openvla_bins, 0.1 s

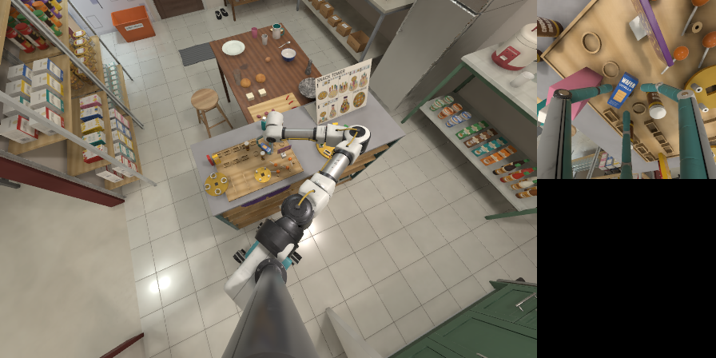R -14 -201 1138, -15 26 96, -63 72 -29, 62, tips 0 -38 199, 32 19 200, -33 19 200. Base. Head -50 68. Camera 1041, 0 -37 -93

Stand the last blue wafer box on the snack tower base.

128 130 133 128 128 128 91 128 128 128 128 128 128 128 128 128 128 128 128 128 128
